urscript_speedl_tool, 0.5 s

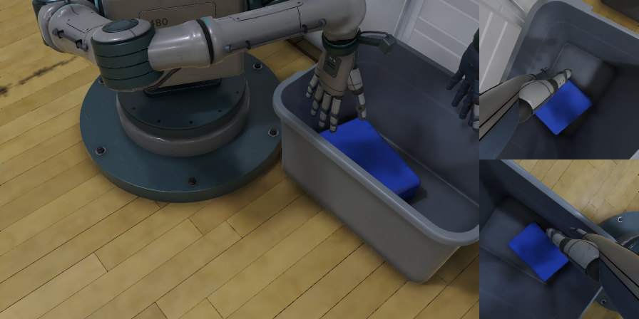R 237 681 701, 63 64 44, -50 77 -40, 44, tips 69 88 87, 34 142 89, 6 152 94, -22 144 89, -48 120 78. L 378 686 642, -71 66 -24, -60 -75 -27, 44, tips 69 -88 87, 34 -142 89, 5 -153 93, -22 -143 90, -48 -121 78. Camera 994, 0 79 61, 100 0 0

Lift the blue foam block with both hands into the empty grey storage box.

speedl(in_tool([0.004, -0.073, -0.061, 0.00, 0.00, 0.00]), a=5) # right
rq_move(134) # right
set_thumb([0.000, 0.000, 0.000]) # right
set_index([0.000, 0.000, 0.000]) # right
set_middle([0.000, 0.000, 0.000]) # right
set_ring([0.000, 0.000, 0.000]) # right
set_little([0.000, 0.000, 0.000]) # right
speedl(in_tool([-0.004, 0.072, -0.063, 0.00, 0.00, 0.00]), a=5) # left
rq_move(134) # left
set_thumb([0.000, 0.000, 0.000]) # left
set_index([0.000, 0.000, 0.000]) # left
set_middle([0.000, 0.000, 0.000]) # left
set_ring([0.000, 0.000, 0.000]) # left
set_little([0.000, 0.000, 0.000]) # left
